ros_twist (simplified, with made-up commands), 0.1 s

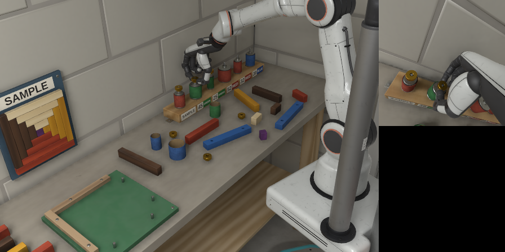R 692 74 97, 0 14 -99, 100 5 1, 12, tips 24 41 154, 25 87 157, 9 62 105, -14 58 93, -30 55 85. Base. Camera -517 894 832, 71 -46 -54, -57 -82 -5

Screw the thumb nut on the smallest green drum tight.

twist: {linear: {x: 0.000, y: 0.000, z: 0.000}, angular: {x: 0.00, y: 0.00, z: 0.00}}
gripper: {position: 0.000}
thumb: {thumb_x: 0.012, thumb_y: 0.068, thumb_z: -0.035}
index: {index_x: 0.019, index_y: -0.073, index_z: -0.046}
middle: {middle_x: 0.000, middle_y: 0.000, middle_z: 0.000}
ring: {ring_x: 0.000, ring_y: 0.000, ring_z: 0.000}
little: {little_x: 0.001, little_y: 0.010, little_z: -0.003}
cmd_vel: {linear: {x: 0.000, y: 0.000}, angular: {z: 0.00}}
